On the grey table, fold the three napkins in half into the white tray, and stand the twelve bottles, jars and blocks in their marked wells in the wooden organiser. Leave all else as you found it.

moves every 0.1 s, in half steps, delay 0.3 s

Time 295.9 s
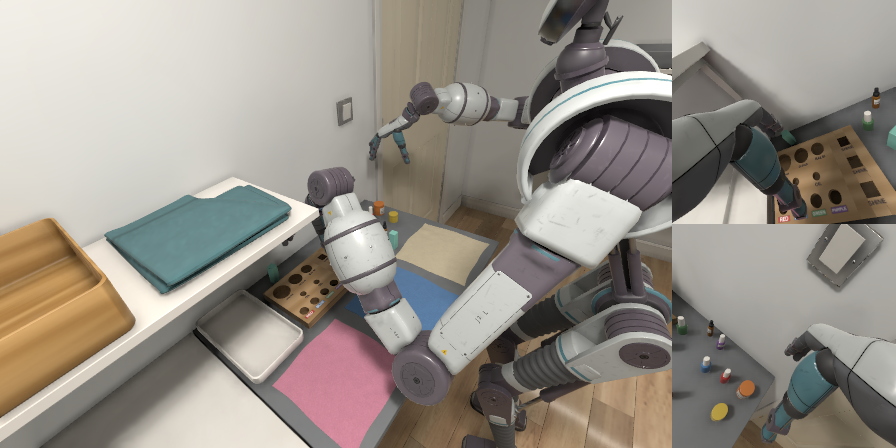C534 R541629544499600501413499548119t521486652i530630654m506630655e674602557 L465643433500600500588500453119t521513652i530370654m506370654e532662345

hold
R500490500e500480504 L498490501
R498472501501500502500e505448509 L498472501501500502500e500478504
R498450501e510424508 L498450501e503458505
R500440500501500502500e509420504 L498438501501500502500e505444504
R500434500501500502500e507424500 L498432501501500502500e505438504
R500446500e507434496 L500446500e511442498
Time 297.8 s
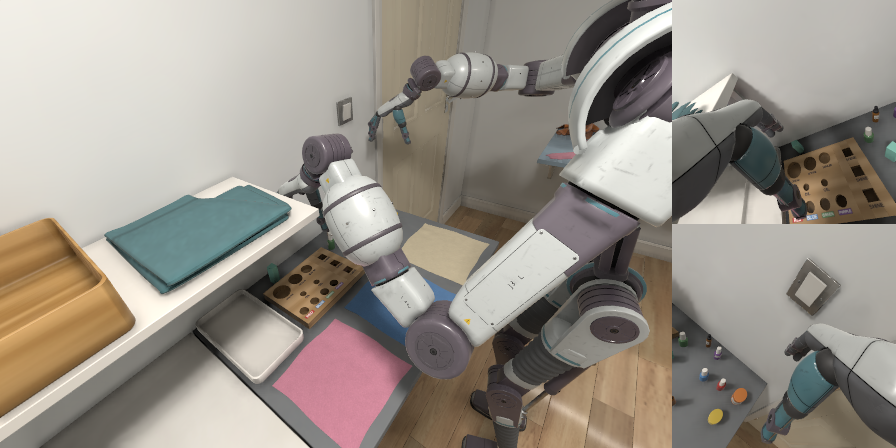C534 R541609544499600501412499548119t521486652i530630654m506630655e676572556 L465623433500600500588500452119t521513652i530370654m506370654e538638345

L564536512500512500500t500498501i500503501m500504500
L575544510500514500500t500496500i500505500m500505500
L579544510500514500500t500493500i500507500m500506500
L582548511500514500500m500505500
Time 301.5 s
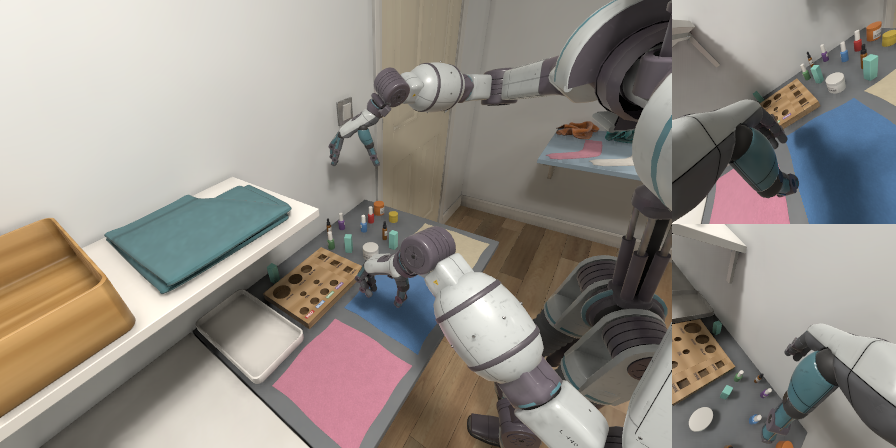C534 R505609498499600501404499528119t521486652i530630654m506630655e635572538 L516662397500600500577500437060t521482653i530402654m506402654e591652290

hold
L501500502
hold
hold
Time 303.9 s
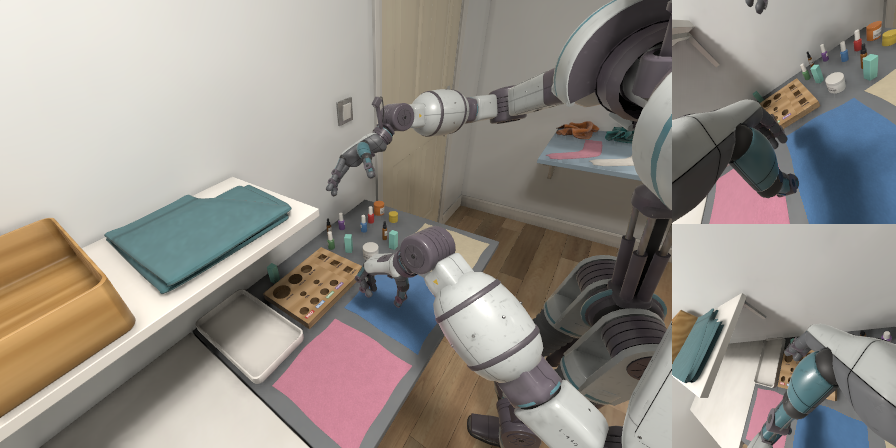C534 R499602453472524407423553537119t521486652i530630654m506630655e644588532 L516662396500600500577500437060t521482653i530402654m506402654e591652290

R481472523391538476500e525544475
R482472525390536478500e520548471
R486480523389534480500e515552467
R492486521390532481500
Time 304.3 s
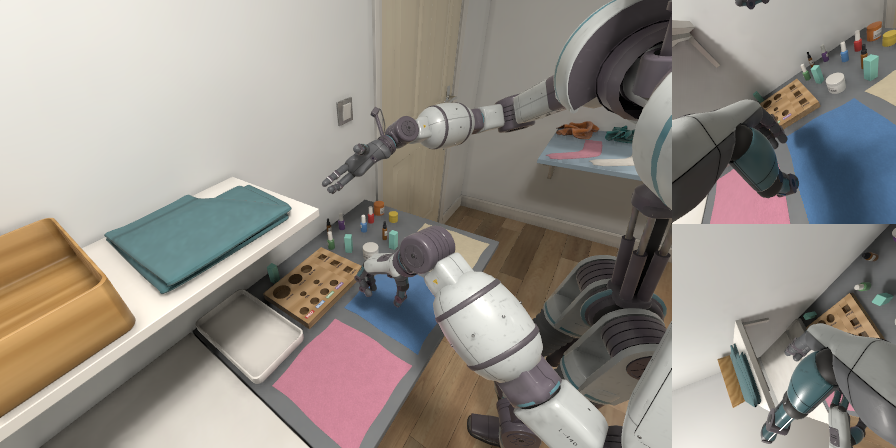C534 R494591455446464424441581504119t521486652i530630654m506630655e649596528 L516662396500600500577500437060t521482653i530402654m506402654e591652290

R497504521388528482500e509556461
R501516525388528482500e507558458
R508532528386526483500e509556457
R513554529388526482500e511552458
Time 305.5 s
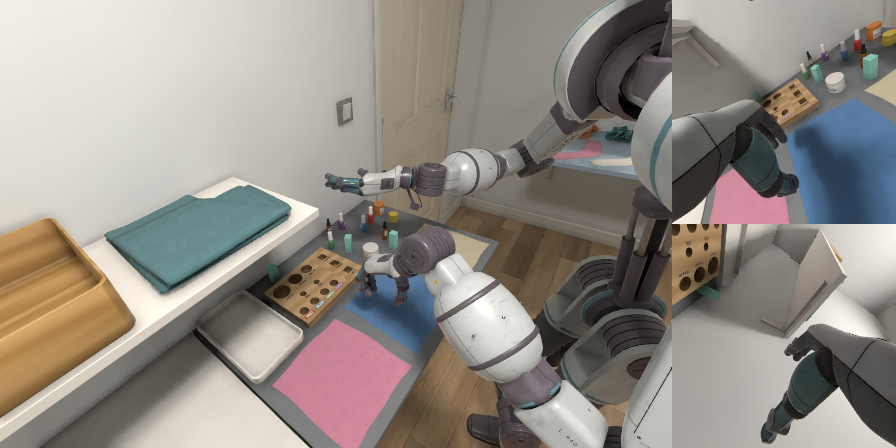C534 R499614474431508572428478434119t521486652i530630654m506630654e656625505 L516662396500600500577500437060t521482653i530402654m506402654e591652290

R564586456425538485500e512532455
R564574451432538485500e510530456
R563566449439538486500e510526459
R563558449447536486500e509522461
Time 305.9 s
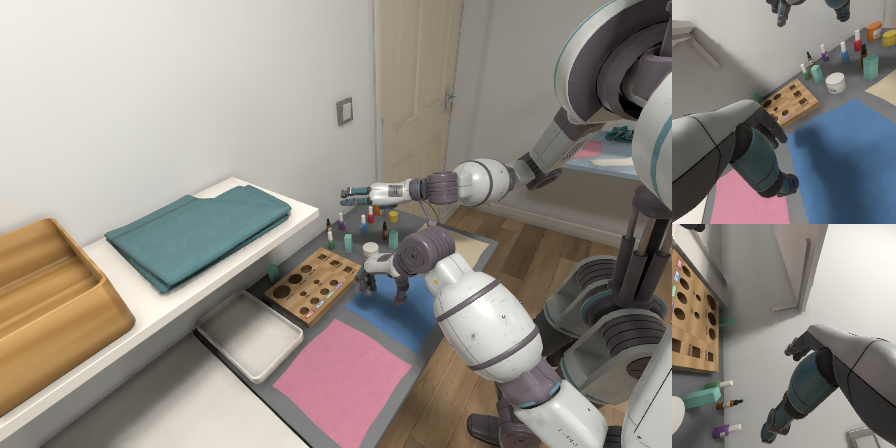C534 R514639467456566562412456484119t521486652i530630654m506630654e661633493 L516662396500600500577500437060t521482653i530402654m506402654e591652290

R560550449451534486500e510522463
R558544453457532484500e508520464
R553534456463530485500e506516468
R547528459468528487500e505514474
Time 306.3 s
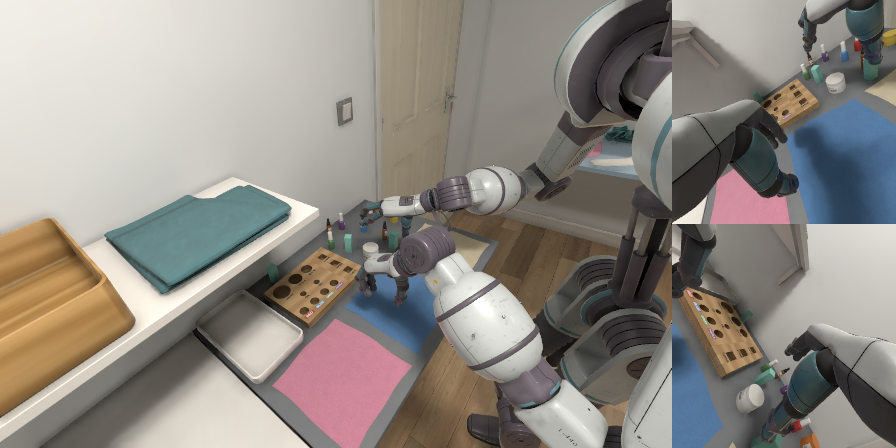C534 R526652457475589539409464522119t521486652i530630654m506630654e663637486 L516662396500600500577500437060t521482653i530402654m506402654e591652290

R542524462474524488500e504512476
R537518468478520488500e503512479
R531512474482516490500e501508483
R525510480488512491500e502506487
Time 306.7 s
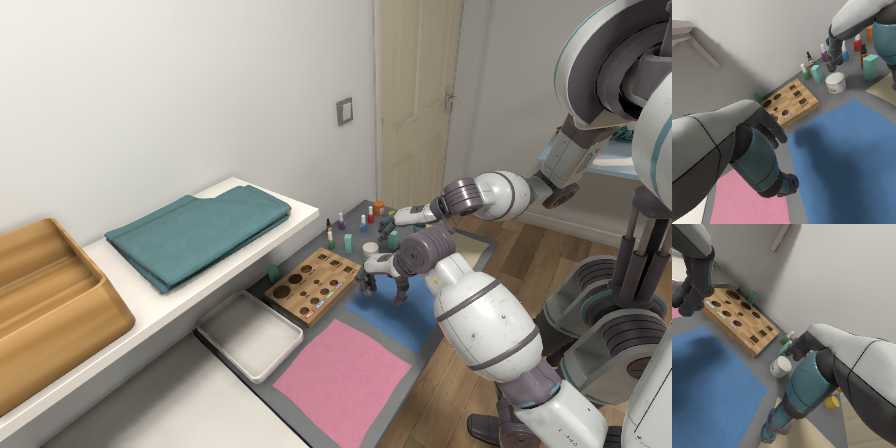C534 R540662445492599513416486552119t521486652i530630654m506630654e666641479 L516662396500600500577500437060t521482653i530402654m506402654e591652290

R517506485491510494500e501506490
R511504491495506496500e499504494
hold
hold
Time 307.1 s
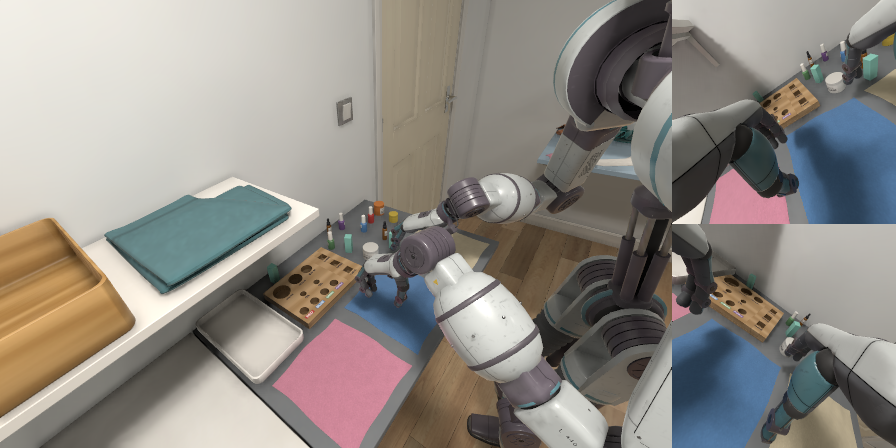C534 R547665439499600502421498562119t521486652i530630654m506630654e667642475 L516662396500600500577500437060t521482653i530402654m506402654e591652290

R498500501500500500500
hold
Rt500501500i500499500m500499500
R499504498 L500506500
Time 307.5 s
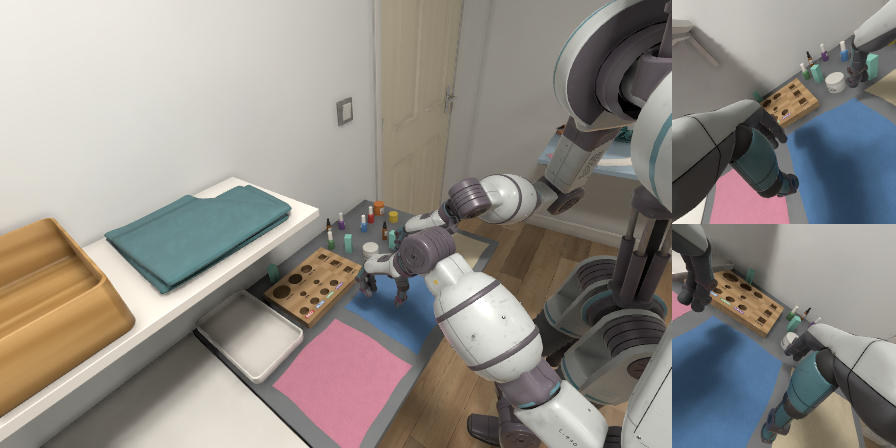C534 R548665439500600500423500563119t521486652i530630654m506630654e667643475 L516662396500600500577500437060t521482653i530402654m506402654e591652290

R501510497t500513503i500491502m500493500 L500514500
R501520494500502500500t500506501i500496501m500498500 L500524500
R500528493t500504500i500495500m500496500 L500532500500502500500
R499532491t500502499i500497499m500495500 L498536501
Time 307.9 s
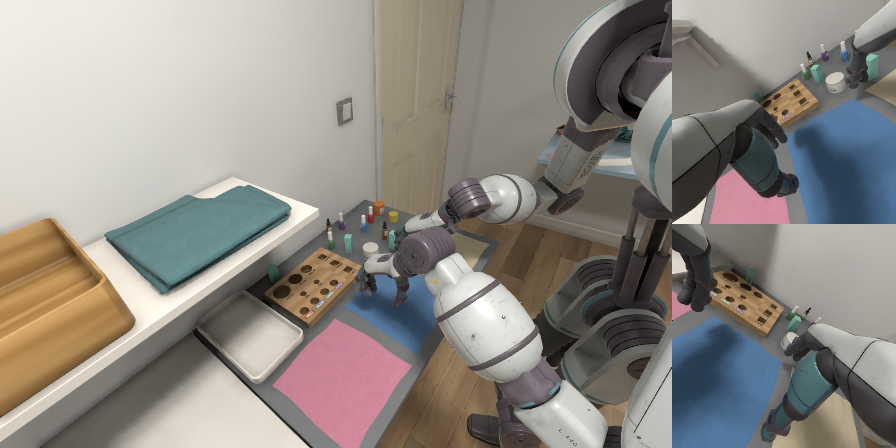C534 R548666438500600500423500563119t522488652i530628654m506629654e667643475 L516663396500600500577500437060t521482653i530402654m506402654e592652289

R499532491500502500500t500504500i500496500 L498536501500502500500
R499532491t500506500i500495500m500493500 L498536501
R499534491500502500500t500506500i500494500m500492500 L500538500500502500500
R499532491t500508500i500492500m500490500e504500495 L498538501
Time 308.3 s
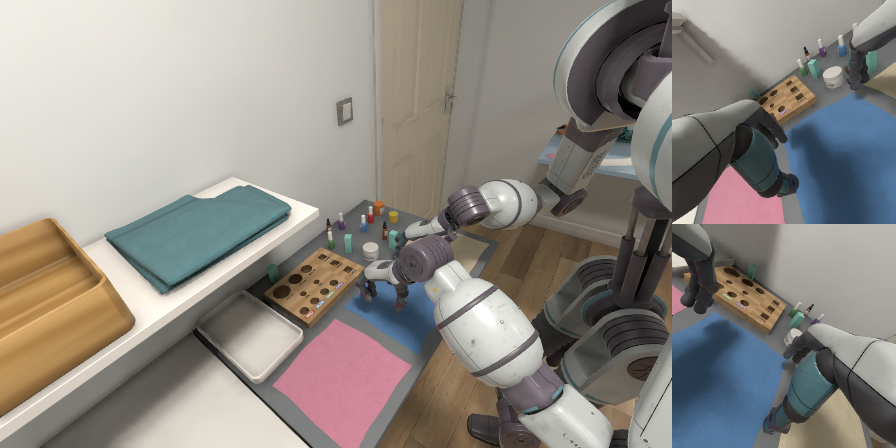C534 R548672437500600500423500564105t522496653i530620654m506623654e668644472 L516670397500600500577500436060t521482653i530402654m506402654e594652288

R500532493500502500500i500491500m500490500e505500497 L498538501
R500532493t500507500i500490500m500489500 L500536500500502500500
R501534490t500508500i500489500m500489500 L500538500
R499526491t500510500i500495500m500495500 L497530499
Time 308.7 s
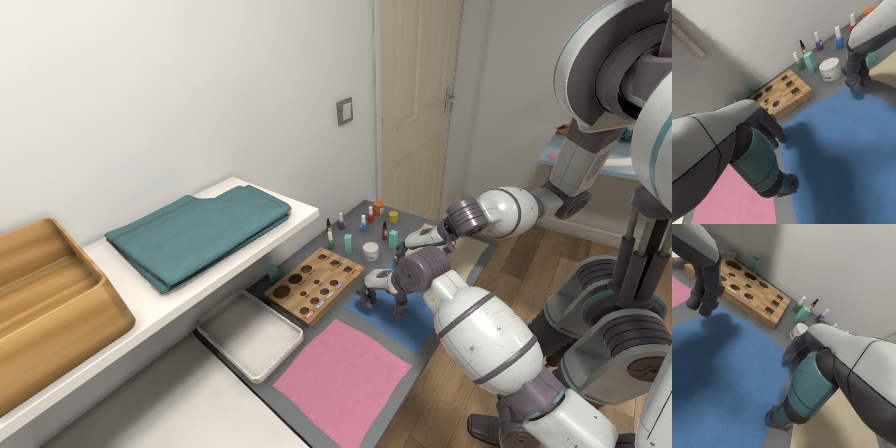C534 R548679435500600500424500565087t522504653i530612655m506612654e669644471 L515678397500600500576500435060t521482653i530402654m506402654e596652287

R500518496500502500500t500504500i500495500m500495500 L500522500
R499510498t500504500 L500510500
Rt500501500i500499500m500499500 L500504500
Rt500512499i500493499m500496499
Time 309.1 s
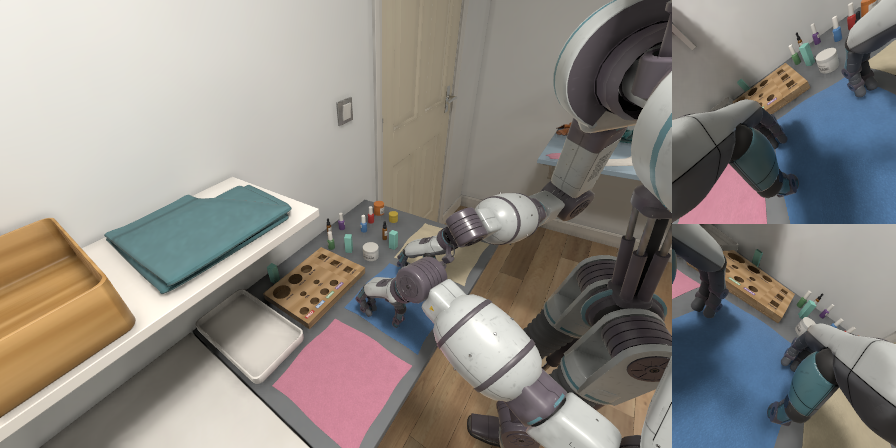C534 R548685433501600500425500566067t522514653i530601655m506601654e670645468 L515685397500600500575499434060t521482653i530402654m506402654e597652286

Rt500501500i500499500m500499500
Rt499500500
R500502500t500496500 L500502500
R500504500t500499500 L500504500
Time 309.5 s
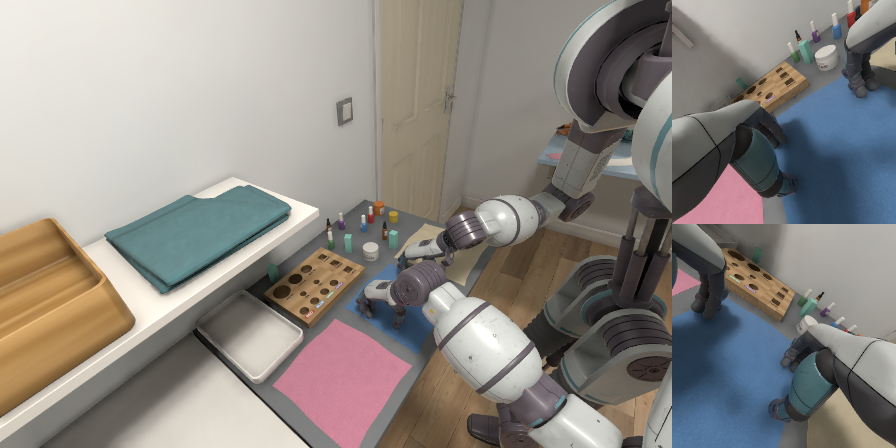C534 R547686433501600500425500566055t522521653i530596654m506597654e670645468 L515686397500600500575500434060t521482653i530402654m506402654e597652286

R500506500 L500506500500502500500
R500506500 L500506500
R502506499m500501500 L500506500
L500508500m500499500
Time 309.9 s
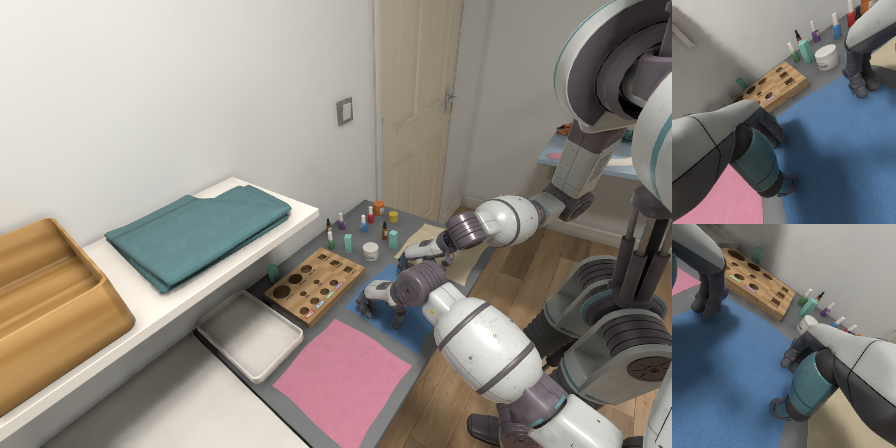C534 R547686433501600500425500566059t521518653i530598655m506598654e670645468 L515686397500600500575500434060t521482653i530402654m506402654e597652286

R500506500i500501500
L500508500
Lm499499500
hold
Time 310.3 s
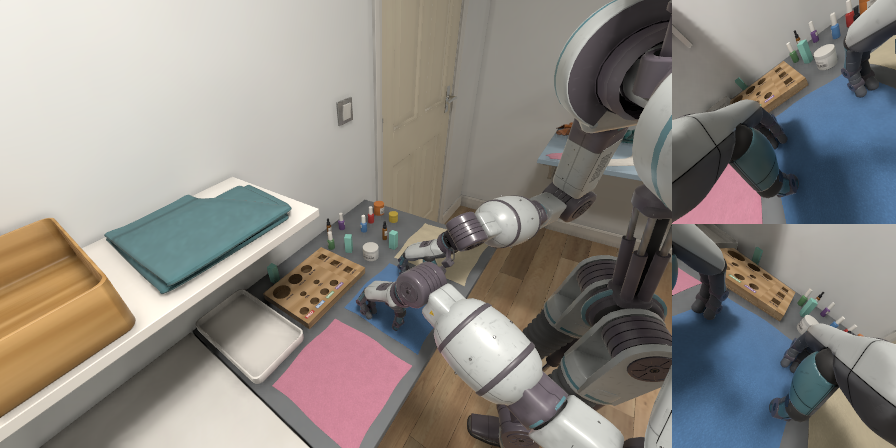C534 R548686433500600500425500566060t521518653i530598654m506598654e671645468 L515687397500600500575500434060t521482653i529402654m505402654e597652285

Ri501500500 L500506500
Li501500501
Lm500499501
Rm499501501
Rt500499501i500500501 Lt500500501
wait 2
R501506502500500500500t500499500 L500506500500500500500i501500499m500499500
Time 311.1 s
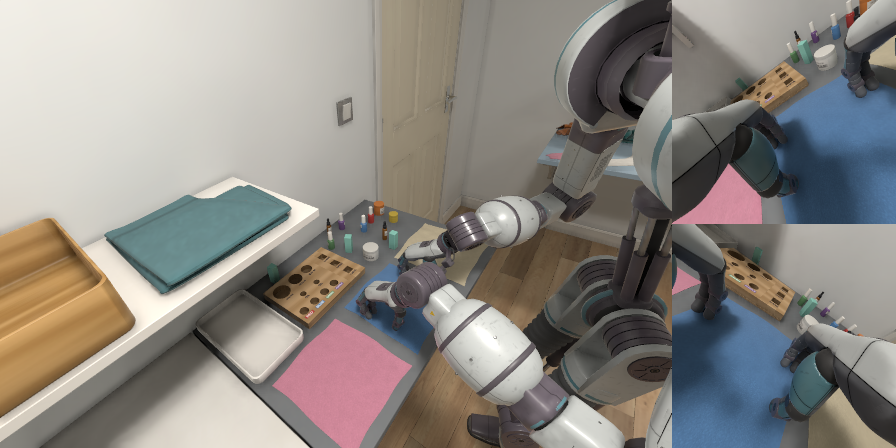C534 R547686433500600500425500566060t521518653i530598654m506598654e671645468 L515686397500600500575501434060t521482653i530402655m506402655e598652285

R501506502501500502500m500501500 L500506500501500502500t500501500
L500508500502500503500
Li499500500
L500506500
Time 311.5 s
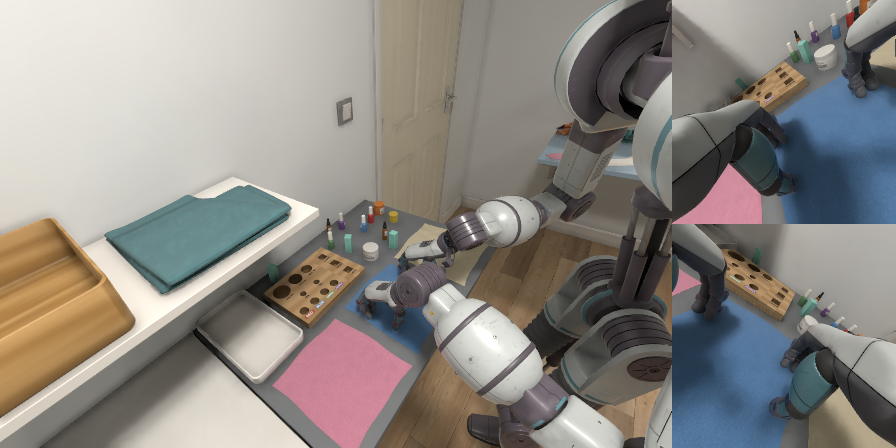C534 R548686433499600501425499566059t521518654i530598655m505598655e671645468 L515686397500600500575500434060t521482654i531402654m506402655e598652285

Ri500500499 Lt501501500
Rt500498499 Lm500501499
R500506500
Lt501501499
hold
Lt501500500m500500501
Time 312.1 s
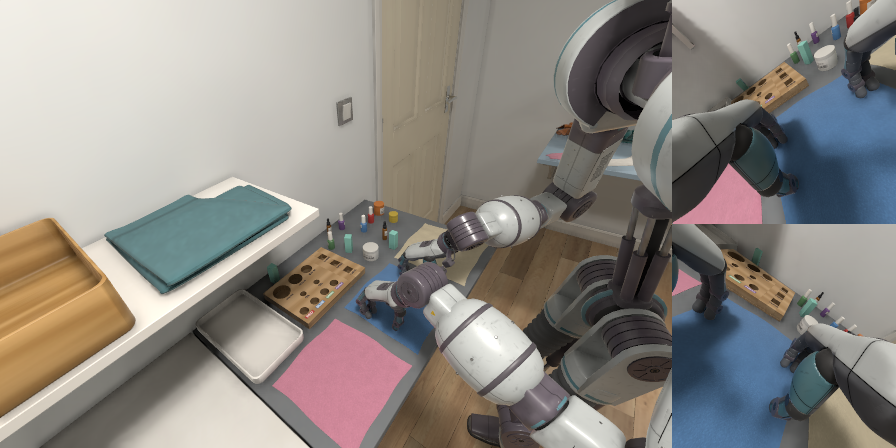C534 R548686433499600500425499566060t521518653i530598654m506598654e671645468 L515686397499600501575501434060t521483653i530402654m506402654e598652285

Rt500499501 L502506499
L502506499500500500500
R501506502 L500508500
Lt501500500m500501499
R500508500t500502500i500499500m500499500 Lt501497500i500501500
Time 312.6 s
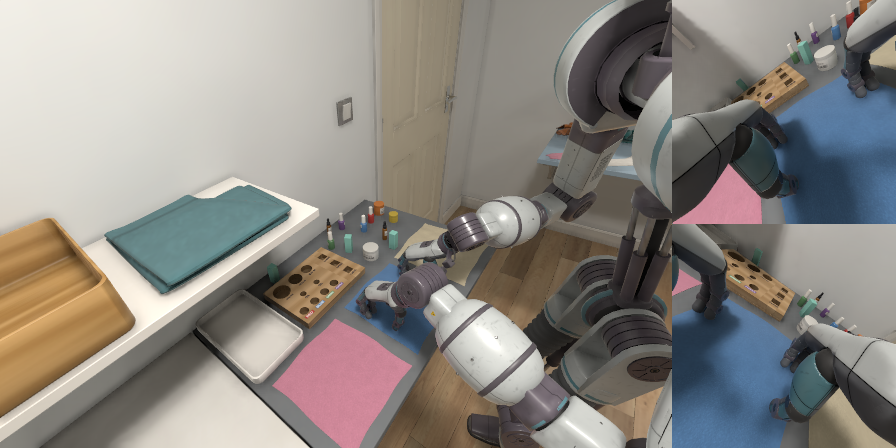C534 R548686433499600501425499566060t521518653i530598654m506598654e671645468 L515686397499600501575501434060t521482653i530402654m506402655e598652285

Rt501513498i500492499m500495499 Lt501487499i500508499m500504499
Rt502524496i500485498m500492498 Lt502477497i500514498m500507499
R499506503t503530494i500482497m501489498 Lt502470495i500517498m500509499
Rt503530493i500483497m500489498 Lt503468493i500516497m501511498
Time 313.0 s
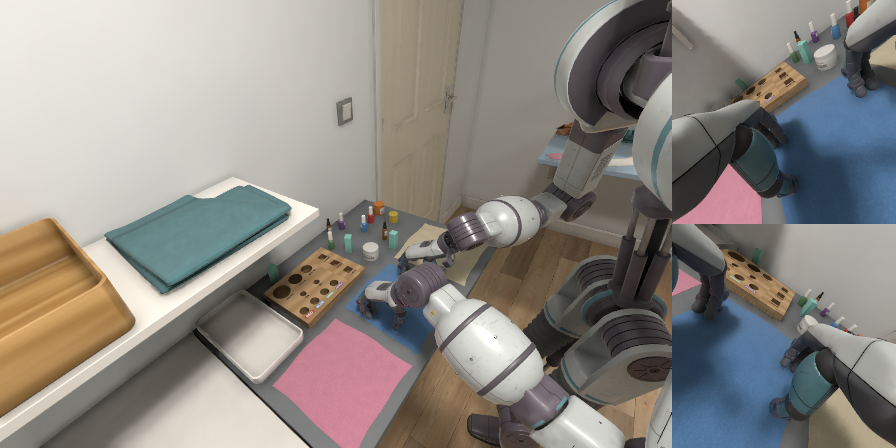C534 R548686433499600500425499566059t521519653i530597654m505598654e671645468 L515687397499600500575501434059t521482653i530403654m506403654e598652285

Rt499484503i500510502m500503502 Lt499513502i500491502m500497501
R500502500i500518504m500507503 Lm500493502
R502500499i500522504m500510503 L502500499t498522504i500484503m500491503
Rt499487501i500515501m500507501 Lt499515502i500491501m500497501
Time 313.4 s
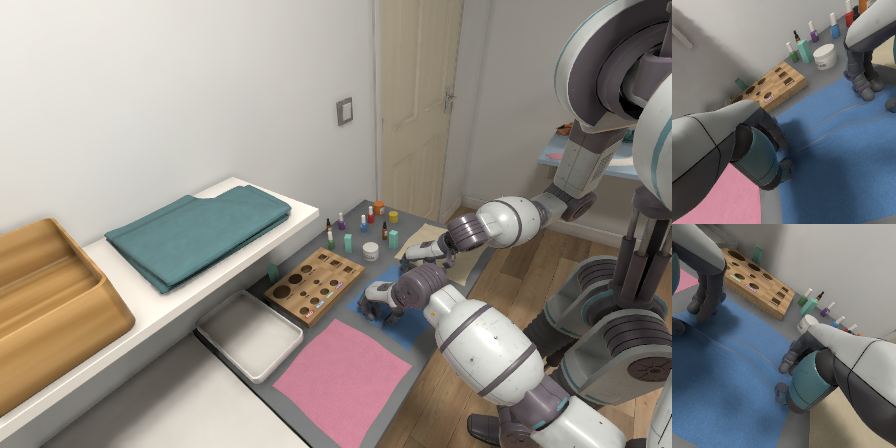C534 R547687433499600501425499566012t524549647i530578651m506586652e671645468 L515687397499600500575501434014t523452648i530423652m506413652e598652285

Rt499492501m500506501 Lt500512501i500498500
Lt500511501
Rt499494501i500504500 Lt500510501
Rt499494501i500495500 Lt500510501i500501500m500501500
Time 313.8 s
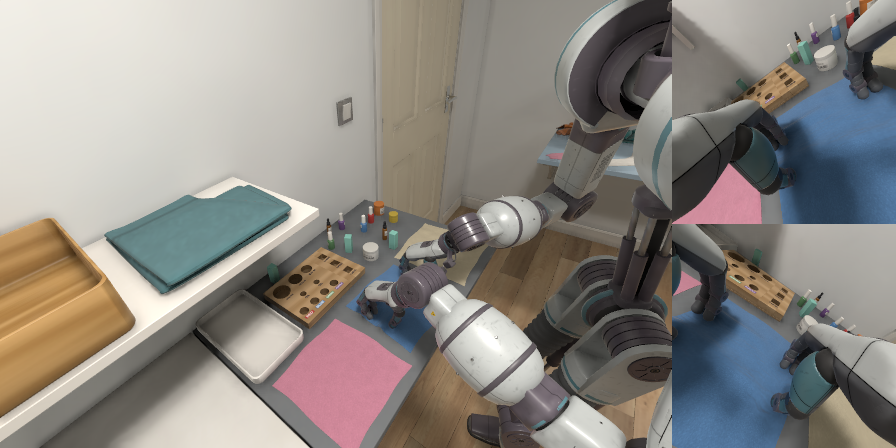C534 R548686433499600501425498566051t522524653i530598655m506594654e671645468 L515686397499600501575502434048t521474653i530405655m506406655e598652285

Ri500492500
Rm500502501
Lt500506501i500501500m500501500
Ri500498500m499501500 Lt500498500i500504500m500503500
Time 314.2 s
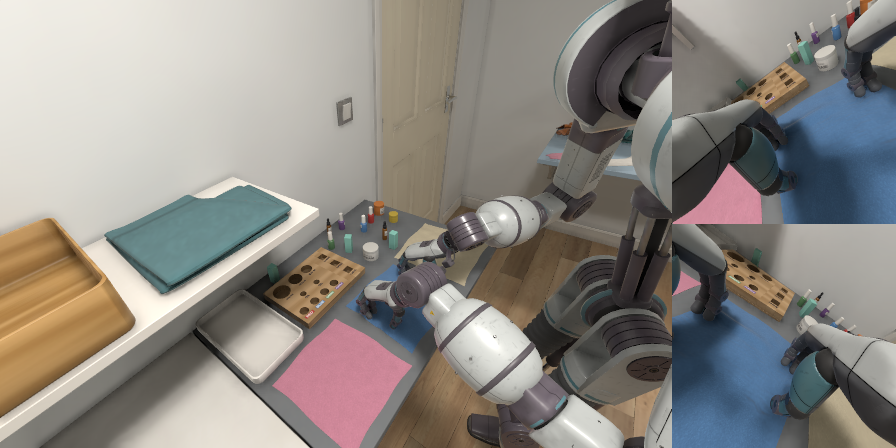C534 R547686433499600501425499566054t522523653i530599655m506595655e671645468 L515686397499600501575501434051t521477653i530406655m506406655e598652286

Lt501490499i500507499m500504499
Rt499494500 Lt502475495i500516497m500509498
Lt503464490i500521494m500512496
Lt502473493i500515497m500510498
